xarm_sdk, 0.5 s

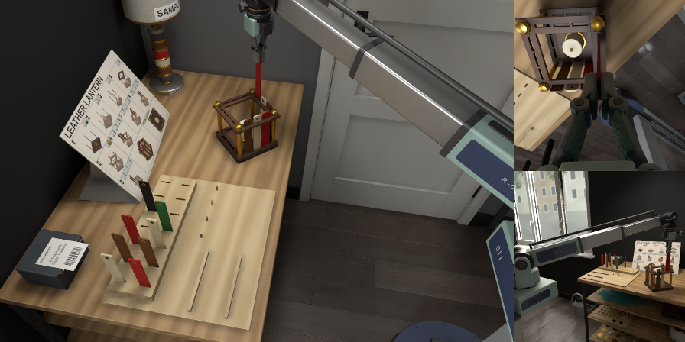R 786 -569 294, -1 0 -100, -73 -68 0, 3. Base. Camera 604 458 917, 12 -66 -74, -98 -19 1
arm.set_servo_cartesian([785.9, -569.0, 294.5, 179.8, 0.3, -47.2])
arm.set_gripper_position(25)
base.move(0.0, 0.0, 0.0)

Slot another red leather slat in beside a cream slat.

arm.set_servo_cartesian([787.0, -568.3, 264.6, 179.8, 0.3, -47.1])
arm.set_gripper_position(0)
